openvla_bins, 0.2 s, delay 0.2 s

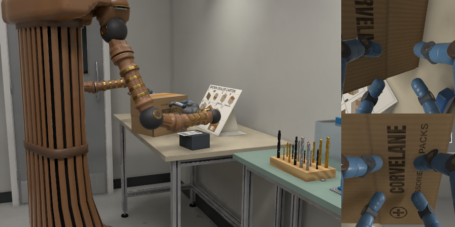R 28 -16 2125, -70 -11 70, 50 -78 38, 70, tips 0 -45 179, 44 0 179, 0 45 179, -44 0 179. L -122 -34 2401, 48 68 -55, -85 51 -11, 70, tips 0 45 179, 45 0 179, 0 -45 179, -45 0 179. Base. Camera 467, 0 -99 -16

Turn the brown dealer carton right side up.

128 128 128 128 128 128 91 128 128 128 128 128 128 128 128 128 128 128 128 117 125 108 106 126 96 92 128 128 128 128 128 128 128 128 128 128 128 128 128 128 128
